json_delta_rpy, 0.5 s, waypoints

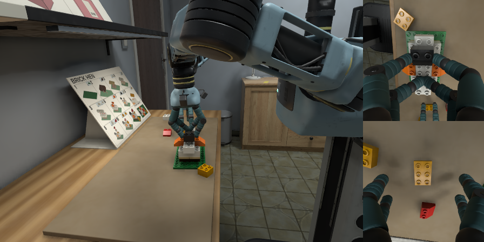R 445 -154 856, 0 0 -100, -26 96 0, 105, tips 19 -60 132, 19 61 132, -19 61 132, -19 -61 132. L 392 80 914, -6 -1 -100, 99 12 -6, 24, tips 19 18 129, 19 -22 131, -19 -4 125, -19 5 125. Base. Camera 285 691 1157, 19 -93 -32, -98 -19 -4

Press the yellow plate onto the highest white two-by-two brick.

{"right": {"position": {"x": 1.2, "y": 0.1, "z": -1.0}, "grip": 0.61, "thumb": {"thumb_x": -0.1, "thumb_y": 19.6, "thumb_z": -8.2}, "index": {"index_x": 0.0, "index_y": -20.1, "index_z": -7.4}, "middle": {"middle_x": 0.0, "middle_y": -21.1, "middle_z": -8.5}, "ring": {"ring_x": 0.0, "ring_y": 21.3, "ring_z": -8.4}}, "left": {"position": {"x": -1.2, "y": 12.0, "z": -4.5}, "rotation": {"roll": 0.0, "pitch": 0.1, "yaw": -1.6}, "grip": 0.08, "thumb": {"thumb_x": -1.0, "thumb_y": -39.0, "thumb_z": -25.0}, "index": {"index_x": 0.0, "index_y": 55.0, "index_z": -56.0}, "middle": {"middle_x": 0.0, "middle_y": 36.5, "middle_z": -37.9}, "ring": {"ring_x": 0.0, "ring_y": -37.0, "ring_z": -39.0}}}
